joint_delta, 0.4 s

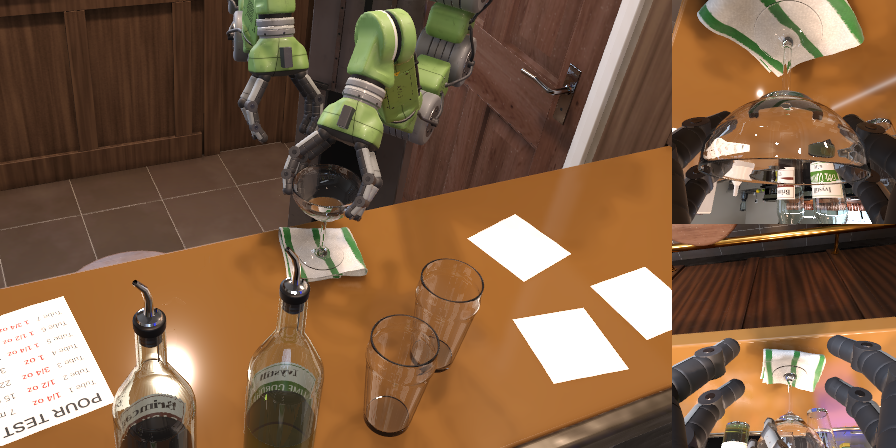R joints -27 -23 94 72 112 164 7, 445 19 1197, 32 28 -91, -65 76 0, 66, tips 18 -41 147, 18 41 147, -18 41 147, -18 -41 147. L joints -6 -5 67 84 130 133 41, 593 145 1201, 64 -6 -77, 10 99 0, 78, tips 18 50 147, 18 -44 147, -18 -50 147, -18 50 147. Torso joints 793. Camera 1470 397 1894, -75 -20 -63, -33 94 11

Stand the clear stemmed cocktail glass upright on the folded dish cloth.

R500500500500500500500499i500500500m500500500r500500500 L500493486512510486510485t500496500i500506500m500509500r500492500
